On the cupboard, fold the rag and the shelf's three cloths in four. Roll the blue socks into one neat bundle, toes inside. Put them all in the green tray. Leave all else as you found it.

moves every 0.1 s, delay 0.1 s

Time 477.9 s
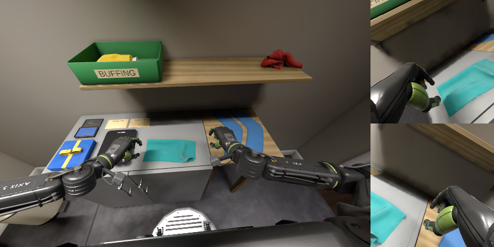C548 R530617333476586544493453588017t515524624i515569625m506543574r490540566l479539560e619583273 L448619319527588539486544411017t515476624i515431625m506456574r490460566l479461560e367562248

hold
hold
hold
L501499500500501500500
L502499500500502500500
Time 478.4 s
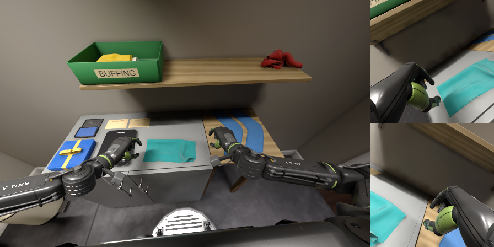C548 R530617333476586544493453588017t515524624i515569625m506543574r490540566l479539560e619583273 L448619319527588539486544411017t515476624i515431625m506456574r490460566l479461560e367562247

L504499501499503501500
L505500502498505502500t501502500i500497500
L506501503498506502500
L507501504498507502500
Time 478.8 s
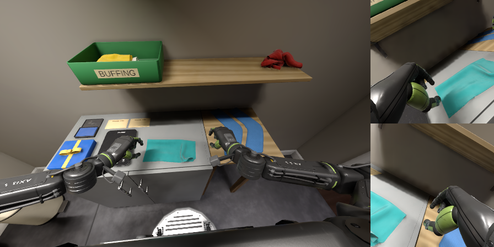C548 R530617333476586544493453588017t515524624i515569625m506543574r490540566l479539560e619583273 L449620320528589536481542411018t515476624i515431625m506456574r490460566l479461560e367561249

L508500504497508503500t500501500
L510500504497509503500
L511501505497510504500
L510502505497511504500t500502500i500498500e506490519
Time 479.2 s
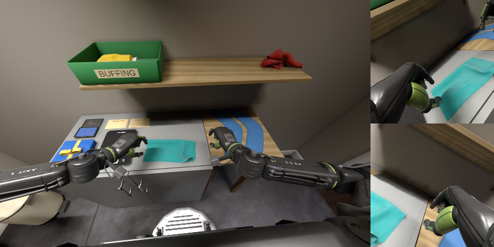C548 R530617333476586544493453588017t515524624i515569625m506543574r490540566l479539560e619583273 L453620322528591529468537413020t515478624i515428625m506456574r490460566l479461560e368560253

L511502505497512504500
L511501505497512504500
L511501505497512504500
L511502505497511504500
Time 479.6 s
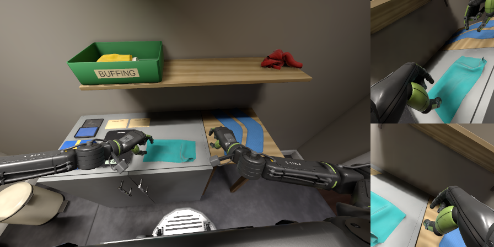C548 R530617333476586544493453588017t515524624i515569625m506543574r490540566l479539560e619583273 L457622324527594521453532418023t515479624i515427625m506456574r490460566l479461560e371555262

L512502505497511505500
L511502505498512505500t500502500i500498500
L510501505498512504500
L509501504499511504500
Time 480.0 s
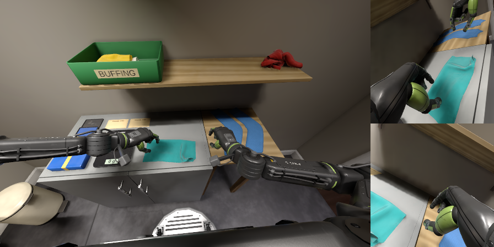C548 R530617333476586544493453588017t515524624i515569625m506543574r490540566l479539560e619583273 L462623326524596512437525426023t515480624i515426625m506456574r490460566l479461560e376547273

L509502503500511504500
L510503503499511504500
L510502504499512504500
L510502504500514504500
